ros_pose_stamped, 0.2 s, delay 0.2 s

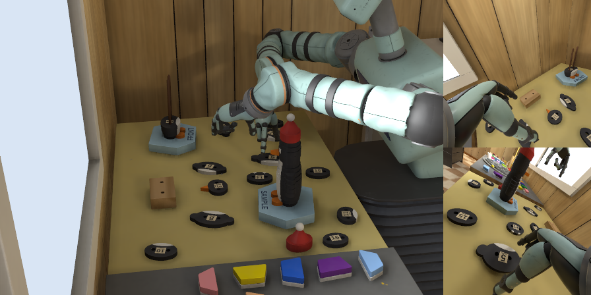R 400 -84 44, -16 10 -98, 56 83 -1, 56, tips 13 -8 104, 13 84 105, 5 36 62. L 521 200 221, -6 -50 -87, -99 12 0, 47, tips 13 1 105, 13 -80 106, 5 -37 62. Base. Camera 625 1424 805, -6 -89 -45, -100 8 -2
right_pose: {position: {x: 0.3999, y: -0.0838, z: 0.0435}, orientation: {x: -0.290, y: -0.952, z: -0.023, w: 0.091}}
right_gripper: {position: 0.0560}
right_thumb: {thumb_x: 0.0125, thumb_y: -0.0083, thumb_z: 0.1039}
right_index: {index_x: 0.0131, index_y: 0.0842, index_z: 0.1054}
right_middle: {middle_x: 0.0053, middle_y: 0.0365, middle_z: 0.0619}
left_pose: {position: {x: 0.5215, y: 0.2001, z: 0.2213}, orientation: {x: 0.640, y: -0.723, z: 0.171, w: 0.195}}
left_gripper: {position: 0.0469}
left_thumb: {thumb_x: 0.0126, thumb_y: 0.0012, thumb_z: 0.1049}
left_index: {index_x: 0.0126, index_y: -0.0801, index_z: 0.1055}
left_middle: {middle_x: 0.0052, middle_y: -0.0366, middle_z: 0.0623}
base: {forward: 0.0000, left: 0.0000, turn_left: 0.000}

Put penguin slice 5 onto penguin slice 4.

right_pose: {position: {x: 0.3943, y: -0.0703, z: 0.0280}, orientation: {x: -0.284, y: -0.955, z: -0.022, w: 0.083}}
right_gripper: {position: 0.0557}
right_thumb: {thumb_x: 0.0125, thumb_y: -0.0084, thumb_z: 0.1042}
right_index: {index_x: 0.0131, index_y: 0.0862, index_z: 0.1047}
right_middle: {middle_x: 0.0053, middle_y: 0.0366, middle_z: 0.0619}
left_pose: {position: {x: 0.5209, y: 0.1998, z: 0.2217}, orientation: {x: 0.639, y: -0.724, z: 0.171, w: 0.195}}
left_gripper: {position: 0.0466}
left_thumb: {thumb_x: 0.0126, thumb_y: 0.0003, thumb_z: 0.1049}
left_index: {index_x: 0.0127, index_y: -0.0794, index_z: 0.1055}
left_middle: {middle_x: 0.0052, middle_y: -0.0363, middle_z: 0.0618}
base: {forward: 0.0000, left: -0.0001, turn_left: 0.000}
